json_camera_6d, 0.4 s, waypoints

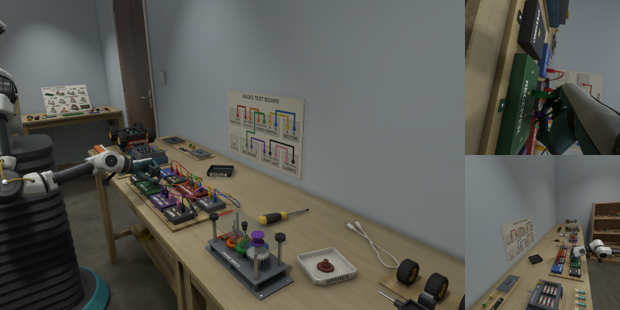R -289 108 1253, 81 58 11, 14 -37 92, 0, tips 14 37 105, 19 56 108, 7 45 62, -10 43 56, -22 41 51. Base. Camera 533, -3 -95 -31
{"arm": {"position": [-0.289, 0.108, 1.253], "rotation": [-0.568, 0.729, 0.382, 0.141, -0.371, 0.918], "gripper": 0.000, "thumb": [0.014, 0.037, 0.105], "index": [0.019, 0.056, 0.108], "middle": [0.007, 0.045, 0.062], "ring": [-0.010, 0.043, 0.056], "little": [-0.022, 0.041, 0.051]}, "base": [0.000, 0.000, 0.000]}

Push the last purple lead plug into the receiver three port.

{"arm": {"position": [-0.295, 0.110, 1.251], "rotation": [-0.572, 0.729, 0.376, 0.137, -0.367, 0.920], "gripper": 0.000, "thumb": [0.021, 0.060, 0.090], "index": [0.024, 0.033, 0.090], "middle": [0.007, 0.045, 0.062], "ring": [-0.010, 0.043, 0.056], "little": [-0.022, 0.042, 0.050]}, "base": [0.000, 0.000, 0.000]}
